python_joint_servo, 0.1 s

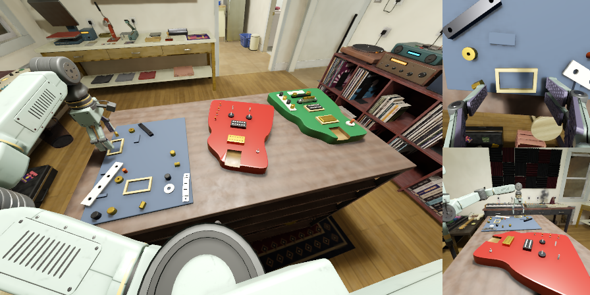R joints -69 103 83 75 79 100 80, 737 306 65, 0 0 -100, -100 -6 0, 93. Torso joints 619. Base. Head -14 48. Camera 232 -19 467, 65 -16 -74, -24 -97 0
arm.servo_j([-1.212, 1.803, 1.457, 1.307, 1.377, 1.738, 1.390])
arm.gripper.move(0.093)
torso.move(0.619)
base.move(0.000, 0.000, 0.000)
head.move(-0.243, 0.838)

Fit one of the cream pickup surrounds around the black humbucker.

arm.servo_j([-1.220, 1.780, 1.473, 1.329, 1.392, 1.713, 1.382])
head.move(-0.242, 0.838)
